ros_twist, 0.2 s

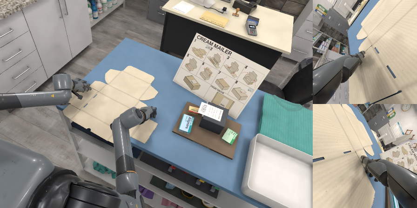R 609 -189 858, 8 -33 -94, 100 8 6, 0, tips 67 95 80, 27 81 104, 6 85 111, -16 79 106. L 618 211 859, -9 22 -97, -100 1 10, 28, tips 58 -103 74, 33 -143 97, 6 -153 101, -22 -144 97. Base. Camera 15 -315 1767, 62 10 -78, 31 -94 12

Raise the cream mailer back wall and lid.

right_twist: {linear: {x: -0.086, y: -0.049, z: -0.002}, angular: {x: 0.00, y: 0.02, z: -0.06}}
right_gripper: {position: 0.000}
right_thumb: {thumb_x: 0.000, thumb_y: 0.000, thumb_z: 0.000}
right_index: {index_x: 0.000, index_y: -0.003, index_z: 0.006}
right_middle: {middle_x: 0.000, middle_y: 0.000, middle_z: 0.000}
right_ring: {ring_x: 0.000, ring_y: 0.000, ring_z: 0.000}
left_twist: {linear: {x: -0.127, y: -0.036, z: 0.031}, angular: {x: 0.13, y: 0.30, z: 0.01}}
left_gripper: {position: 0.029}
left_thumb: {thumb_x: 0.000, thumb_y: 0.000, thumb_z: 0.000}
left_index: {index_x: 0.001, index_y: 0.001, index_z: -0.005}
left_middle: {middle_x: 0.000, middle_y: 0.000, middle_z: 0.000}
left_ring: {ring_x: 0.000, ring_y: 0.000, ring_z: 0.000}
cmd_vel: {linear: {x: 0.000, y: 0.000}, angular: {z: 0.00}}
